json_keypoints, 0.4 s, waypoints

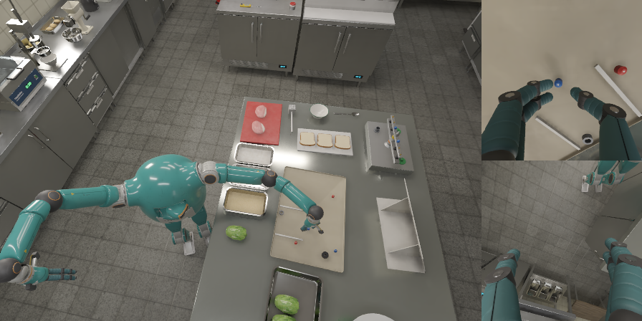R 385 -456 444, 0 0 -100, 0 100 0, 126, tips 0 -75 146, 12 74 147, -12 74 147. L 394 702 55, 0 4 -100, 19 -98 -4, 26, tips 0 22 145, 12 -21 146, -12 -21 147. Base. Camera 750 228 1540, -52 13 -85, 29 96 -3
{"right": {"points": [385.6, -456.1, 564.2, 385.3, -529.3, 444.3, 385.3, -383.2, 444.0], "thumb": [0.0, -74.9, 145.6], "index": [11.5, 73.6, 146.7], "middle": [-11.5, 73.6, 146.7]}, "left": {"points": [394.3, 696.7, 174.9, 398.4, 679.3, 54.1, 389.5, 724.4, 56.0], "thumb": [0.0, 22.0, 145.2], "index": [11.5, -21.2, 146.4], "middle": [-11.5, -21.2, 146.6]}, "base": [0.0, 0.0, 0.000]}

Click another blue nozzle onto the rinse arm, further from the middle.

{"right": {"points": [385.5, -456.1, 564.1, 385.2, -529.4, 444.2, 385.2, -383.3, 444.0]}, "left": {"points": [393.3, 703.1, 153.0, 397.6, 685.7, 32.2, 388.6, 730.9, 34.1], "thumb": [0.0, 22.2, 145.2], "index": [11.5, -21.5, 146.5], "middle": [-11.5, -20.9, 146.8]}, "base": [-0.1, 0.0, 0.000]}
